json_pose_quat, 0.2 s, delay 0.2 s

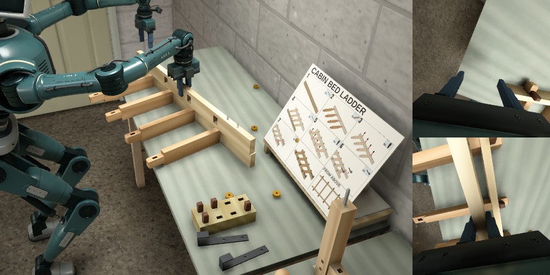R 601 -229 137, 0 0 -100, 97 25 0, 21. L 585 293 113, -4 -1 -100, 23 -97 0, 75. Base. Camera 192 -1544 964, 28 75 -60, 94 -35 0
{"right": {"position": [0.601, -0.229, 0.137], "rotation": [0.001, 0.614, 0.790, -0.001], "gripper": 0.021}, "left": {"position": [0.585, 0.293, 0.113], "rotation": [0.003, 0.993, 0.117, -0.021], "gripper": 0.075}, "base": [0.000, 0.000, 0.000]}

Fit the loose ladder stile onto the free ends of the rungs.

{"right": {"position": [0.600, -0.229, 0.138], "rotation": [0.002, 0.614, 0.790, -0.002], "gripper": 0.000}, "left": {"position": [0.585, 0.292, 0.114], "rotation": [0.002, 0.993, 0.116, -0.021]}, "base": [0.007, -0.039, 0.000]}
